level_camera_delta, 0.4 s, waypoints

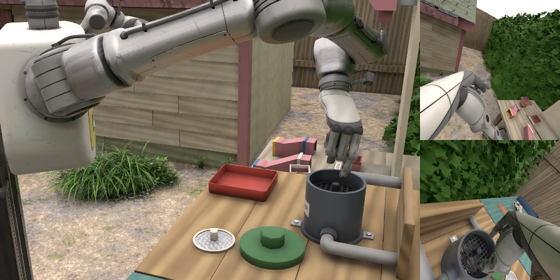R 258 380 883, -12 99 -1, 7 0 -100, 34, tips 13 16 134, 16 85 135, 7 47 80, -11 43 71. L -169 246 1625, 76 57 -32, -34 -8 -94, 104, tips 9 10 133, 25 -112 135, 7 -113 135, -11 -113 131. Base. Camera 535, 0 35 94, 100 1 0

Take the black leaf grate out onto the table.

R502525501500500500493t500504500i500493500m500500499r500500499 L500500500 B500500500
